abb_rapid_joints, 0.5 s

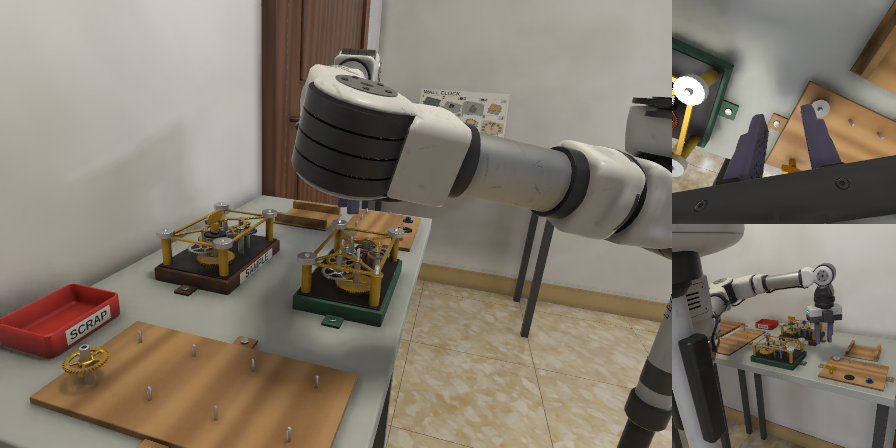R joints -32 98 77 112 78 98 60, 645 -189 83, 1 0 -100, 62 -78 0, 32. Torso joints 526. Base. Camera 470 513 294, 25 -91 -33, -96 -29 6
MoveAbsJ [-31.9,98.5,77.5,111.9,77.7,98.2,59.9], vmax, fine, tool0;
g_MoveTo 31.9;
Set_torso [525.6];
Set_base [0.0,0.0,0.0];

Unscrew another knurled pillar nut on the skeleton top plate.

MoveAbsJ [-40.6,101.6,75.0,114.9,73.2,98.5,129.0], vmax, fine, tool0;
Set_torso [524.6];
Set_base [0.0,-0.1,0.0];
